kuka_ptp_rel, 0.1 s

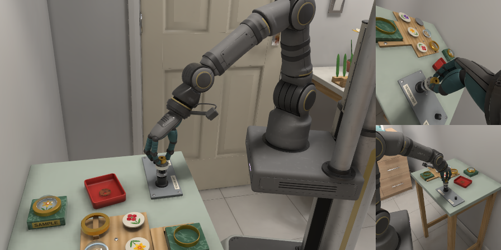R joints -47 10 -13 115 12 20 -13, 420 280 907, -1 -1 -100, 78 63 -1, 15, tips 13 26 104, 18 54 105, 3 53 104. Torso joints 468. Base. Camera 314 1001 1368, 6 -89 -45, -100 -8 4

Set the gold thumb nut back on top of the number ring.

PTP_REL {A1 -7.80, A2 1.70, A3 -6.48, A4 -0.94, A5 -7.07, A6 2.99, A7 14.92}
GRIP(0.0)
SET_index({index_x -0.4, index_y -1.7, index_z -0.9})
